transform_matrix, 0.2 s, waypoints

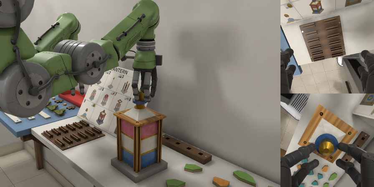R 508 50 271, 0 0 -100, 70 72 0, 41, tips 18 -29 146, 18 28 146, -18 25 145, -18 -25 146. L 359 402 224, 0 0 -100, 0 -100 0, 126, tips 18 74 147, 18 -74 147, -18 -74 147, -18 74 147. Base. Camera 79 -736 561, 44 84 -30, 89 -46 1
right matrix: -0.716 0.698 -0.001 0.508 0.698 0.716 -0.005 0.050 -0.002 -0.004 -1.000 0.271; gripper: 0.041; thumb: 0.018 -0.029 0.146; index: 0.018 0.028 0.146; middle: -0.018 0.025 0.145; ring: -0.018 -0.025 0.146
left matrix: 1.000 0.000 -0.001 0.359 0.000 -1.000 0.000 0.402 -0.001 0.000 -1.000 0.224; gripper: 0.126; thumb: 0.018 0.074 0.147; index: 0.018 -0.074 0.147; middle: -0.018 -0.074 0.147; ring: -0.018 0.074 0.147
base: 0.000 0.000 0.000

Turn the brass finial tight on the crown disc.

right matrix: -0.716 0.698 -0.002 0.508 0.698 0.716 -0.005 0.051 -0.002 -0.005 -1.000 0.291; gripper: 0.040; thumb: 0.018 -0.028 0.146; middle: -0.018 0.028 0.146; ring: -0.018 -0.027 0.146
